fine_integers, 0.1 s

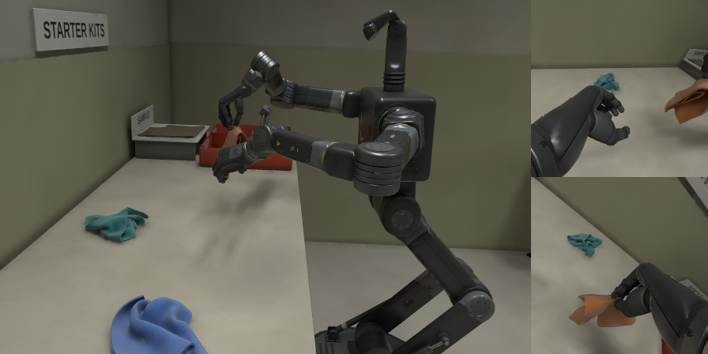R 506 -62 302, 0 0 -100, 100 -2 0, 0, tips 9 36 124, 21 47 125, 4 52 128, -13 47 122, -28 49 109. L 478 168 221, 0 -71 -71, -100 0 0, 29, tips 15 -25 125, 21 -68 125, 4 -69 125, -12 -69 121, -28 -71 109. Base. Camera 375 1477 602, 1 -96 -29, -100 -2 4
50625,-6230,30171,22403,21993,-36,0,851,3595,12406,2129,4694,12453,373,5231,12751,-1280,4701,12214,-2795,4897,10935,47772,16755,22141,17635,-17587,7309,2897,1521,-2470,12459,2087,-6840,12548,395,-6894,12534,-1245,-6906,12131,-2771,-7106,10905,0,0,0

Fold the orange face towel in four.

50675,-6255,30266,22878,21500,-59,0,1653,5177,11945,2000,3930,12158,449,4359,12314,-1270,4657,12194,-2785,4922,10933,47739,15810,22147,17721,-17266,7686,2827,1514,-2514,12459,2089,-6810,12548,393,-6864,12536,-1247,-6877,12133,-2780,-7150,10904,3,15,0
